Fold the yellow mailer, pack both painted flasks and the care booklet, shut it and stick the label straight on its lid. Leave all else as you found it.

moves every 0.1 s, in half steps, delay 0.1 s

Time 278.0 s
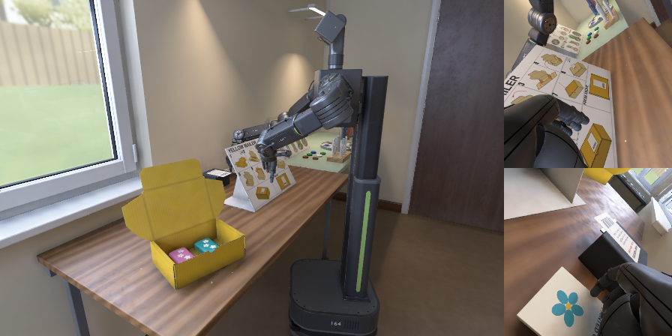C517 R476627661500600500456500410040t514506600i513578599m506538553r492536548l482535543e556563680 L524599536502599510488511401080t512507604i518415605m503414605r489414602l477418589e561524460

Rt499524492i503468493
Rt499525492i503467492
Ri502465492
Rt500526491i503464491
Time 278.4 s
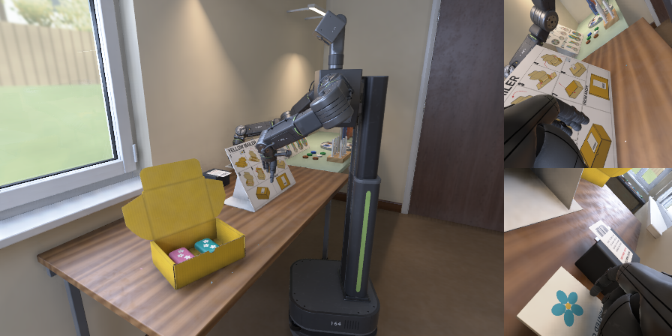C517 R478623661500600501455500411039t513506600i514579600m506538553r491536547l481535543e558563682 L524599536502599510488511401080t512507604i518415605m503414605r489414602l477418589e561524460

R502498500498500500500i503466492
Rt500526492i503467493
hold
hold
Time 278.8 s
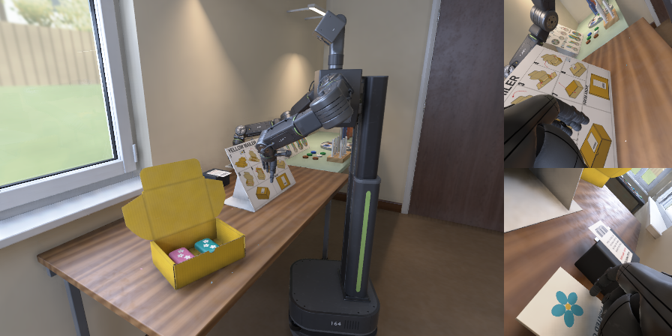C517 R478623661500600500455500411039t513507600i514579600m506538553r491536547l481535543e558563682 L524599536502599510488511401080t512507604i518415605m503414605r489414602l477418589e561524460

R526480515500504500500i502466492
R551462528500506500500t501526491i503464491
R572448541500508500500e581492562
R580444541500508500500t501525492i504466492
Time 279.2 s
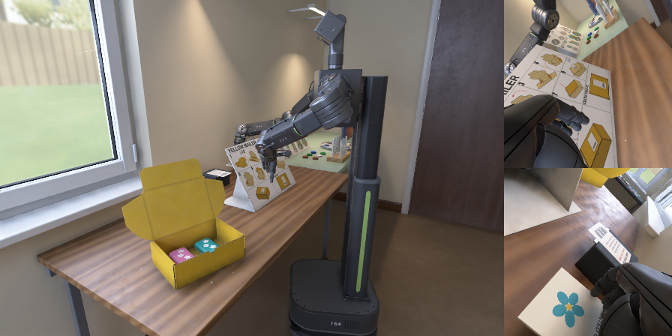C517 R482620664500600500453500412039t513506600i513579600m506538553r491536547l481535543e566562689 L524599536502599511488511401080t512507604i518415605m503414605r489414602l477418589e561524460

R586448540500510500500
R591456535500510498500i502467493
R597466527498508498500
R604474520498508498500t500525491i502464491
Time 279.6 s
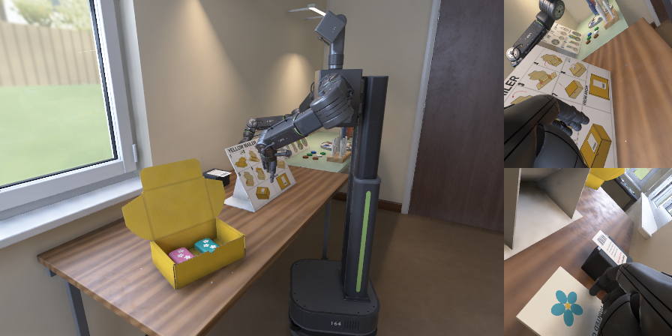C517 R494612669499600501449500414039t514507600i515579600m506538553r491536547l481535543e578559696 L524599536502599510488511401080t512507604i518415605m503414605r489414602l477418589e561524460

R609478517498508500500i502466492
R611480515498508500500t499524493
R611480515498508498500i503467493
R605480514500506498500
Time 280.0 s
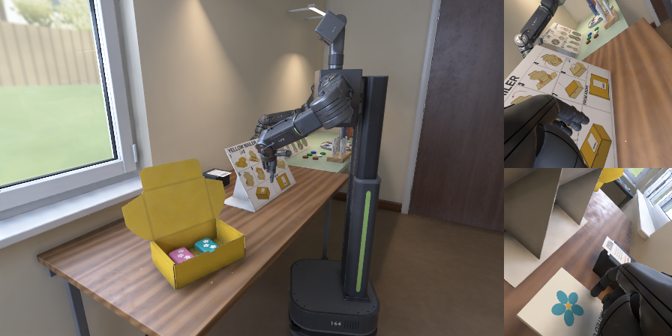C517 R514608673499600500444500417039t514506600i512579600m506538553r491536547l481535543e598545708 L524599537502599510488511401080t512507604i518415605m503414605r489414602l477418589e561524460

R574486509t499524492i504466493
R540492503t499525491i502464491
R514498500498500498500
Rt501525493i502467493
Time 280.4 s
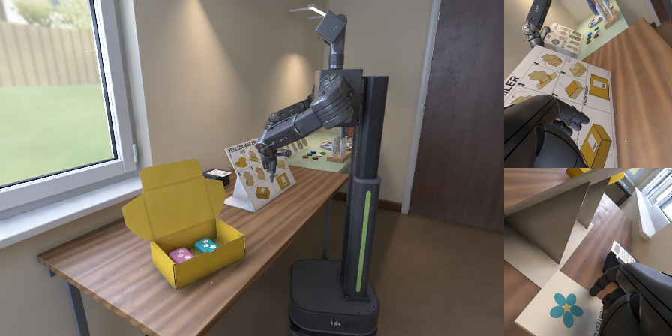C517 R525606674499600501442500419039t512506599i513579600m506538553r491536547l481535543e603534711 L524599536502599510488511401080t512507604i518415605m503414605r489414602l477418589e561524460

hold
R504498500
Rt500525492i502466492
Rt500526491i502465491 B497502496
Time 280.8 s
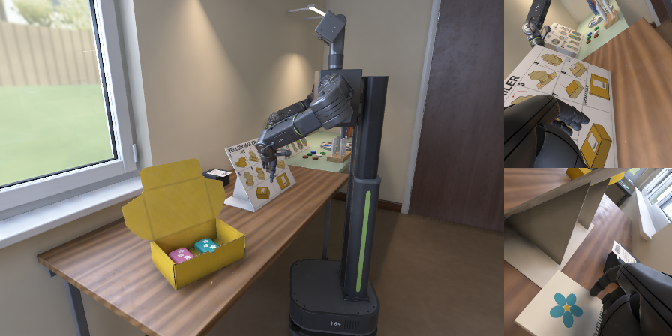C517 R525606674500600500442500419039t513506600i514578600m506538553r491536547l481535543e603534711 L524599537502599510488510401080t512507604i518415605m503414605r489414602l477418589e561524460

B489507486
Rt501525492i503467493 B477515472
B465523458
B456529447
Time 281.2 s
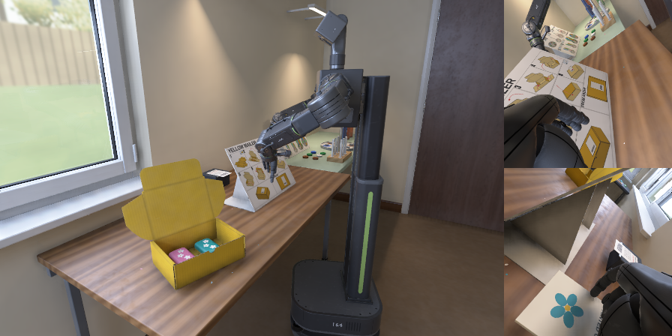C517 R536606675501600500437500422039t513507600i513579600m506538553r491536547l481535543e621533705 L527599537503599510482510402080t512507604i518415605m503414605r489414602l477418589e560523457

B451533440
Rt500526490i503463490 B450535438
Ri503462489 B452534440
Ri503463491 B456530445
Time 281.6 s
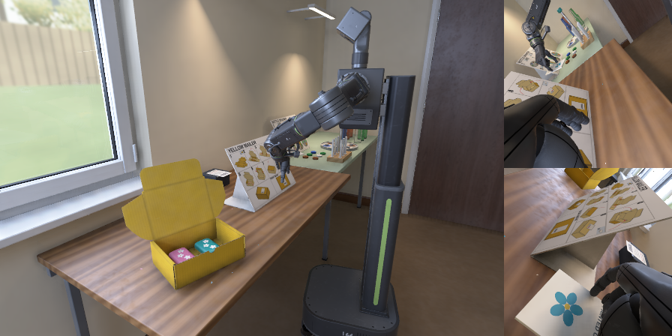C517 R572605668500600500425500434039t514507600i513579600m506538553r491536547l481535543e660534683 L539598534504599510465510407080t512507604i518415605m503414605r489414602l477418589e556524450

B464524455
Rt499526491i504464491 B474517468
B486509483
B496504494
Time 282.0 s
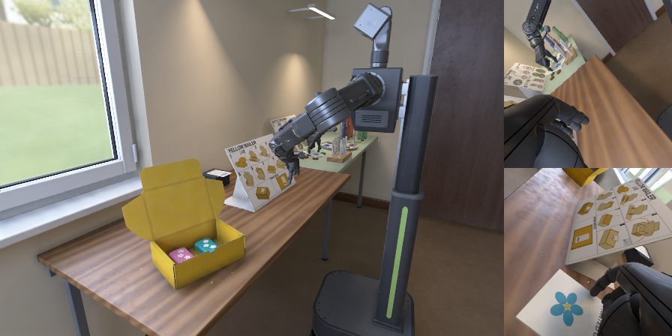C517 R595605659500600500417500444039t514507600i513579600m506538553r491536547l481535543e681534668 L546599530505599510455511412080t512507604i518415605m503414605r489414602l477418589e554524446

Rt499526490i503463490 B500505499
B499510498
Ri503464491 B498516496
Rt501525492 B497521495
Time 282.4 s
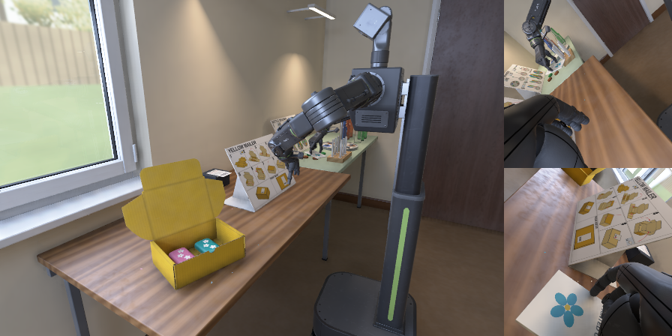C517 R594606659500600499417500444039t513507600i514579600m506538553r491536547l481535543e680534664 L544599530505599509454510412080t512507604i518415605m503414605r489414602l477418589e551524443

B496526494
B495531492
Rt500526490i502462490 B494536491
B494541490
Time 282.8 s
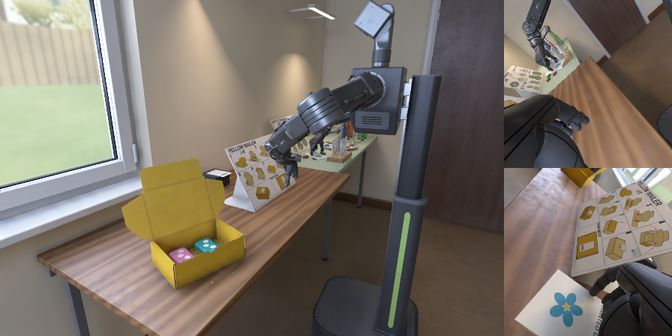C517 R593606647500600500416500446039t513507599i514579600m506538553r491536547l481535543e678534650 L540599520505599509452510413080t512507604i518415605m503414605r489414602l477418589e545524433

Rt501526491i502465491 B494545489
B493549487
B492553486
B492556486
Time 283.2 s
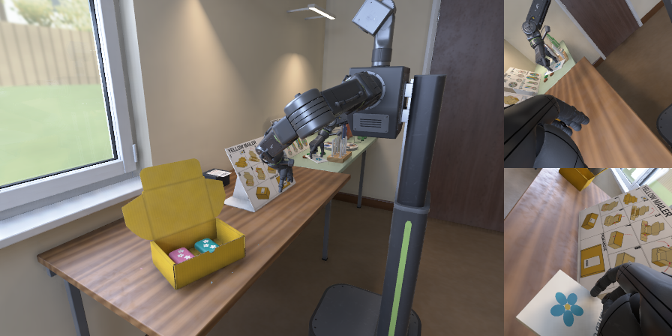C517 R590606630500600500414500449039t514507600i513579600m506538553r491536547l481535543e675534629 L533599505506599509449510415080t512507604i518415605m503414605r489414602l477418589e534524417

B492560485
B492563484
Rt498525492 B491565483
B490567483
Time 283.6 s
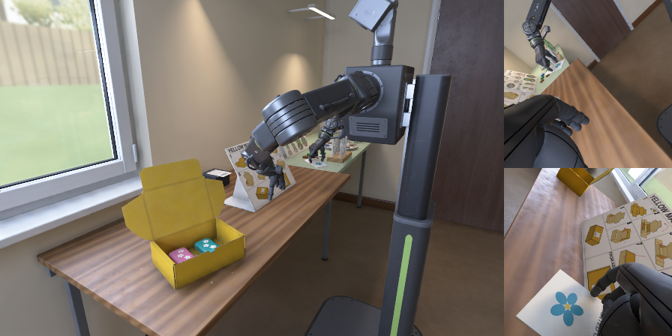C517 R585606608500600500412500453039t514507600i513579600m506538553r491536547l481535543e670534603 L522599485506599508445510417080t512507604i518415605m503414605r489414602l477418589e519524397

B490569483
B490571482
Rt499526490i504463491 B490572482
Rt499527490i504461490 B490573482
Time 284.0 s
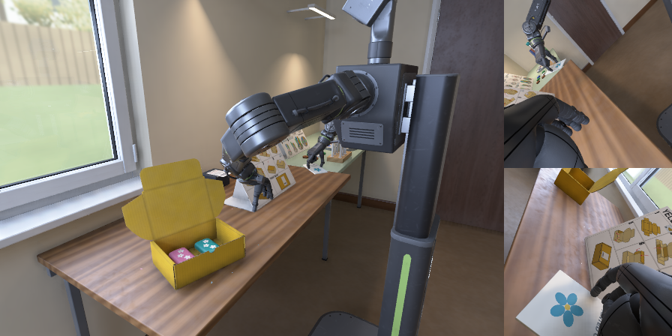C517 R578606583500600500409500458039t513507600i513579600m506538553r491536547l481535543e662534573 L509599463506599508441510420080t512507604i518415605m503414605r489414602l477418589e500524375

Ri504463490 B490573482
Rt500526491i503463491 B490573481
B490572481
B490571482
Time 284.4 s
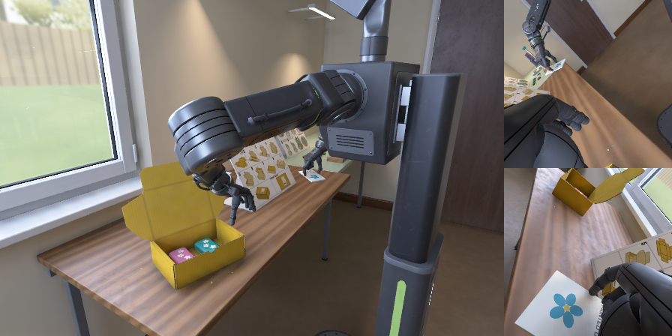C517 R568606556500600500407500463039t512507600i516579600m506538553r491536547l481535543e653534542 L493599441507599508437511423080t512507604i518415605m503414605r489414602l477418589e480524354

B491570483
Rt502527489i501461489 B491568483
B491566483
Ri503462490 B491564484
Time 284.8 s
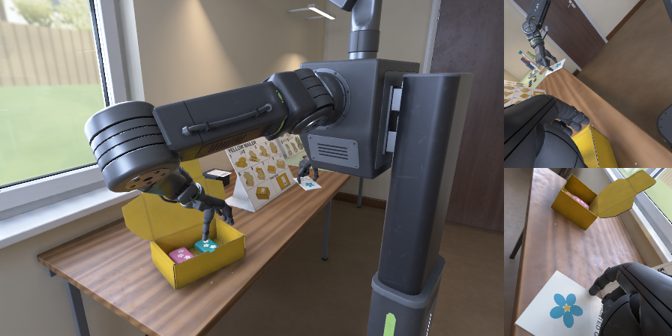C517 R560606535500600500406500467039t512507600i514579600m506538553r491536547l481535543e645534520 L479599423507599508433511426080t512507604i518415605m503414605r489414602l477418589e465524339

B491561485
B492557485
Rt500526490 B493554486
B493551487
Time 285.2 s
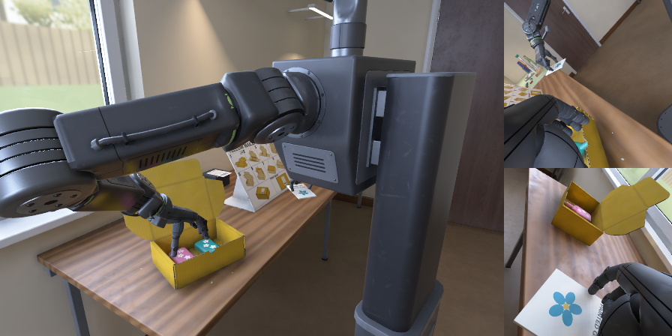C517 R549605511500600500404500472039t512507600i517579600m506538553r491536547l481535543e632534490 L463599404508599507429511430080t512507604i518415605m503414605r489414602l477418589e442524320

B493547488
Rt503526491i499463491 B494542489
B494537491
B495533492
